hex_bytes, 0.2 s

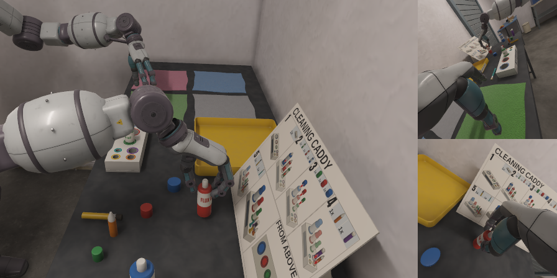R 19 515 588, 1 100 1, 100 -1 2, 28, tips 21 33 153, 30 81 154, 5 81 154. L -236 516 1189, 14 97 -22, -51 26 82, 119, tips 21 14 152, 30 -130 154, 6 -130 154. Base. Camera 611, 3 54 84, 100 -6 0

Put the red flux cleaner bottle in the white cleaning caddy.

8467C168C800800800E3E80C8098007F97EC7FF800800800800800800800800800000800800800800800800800800800800800800
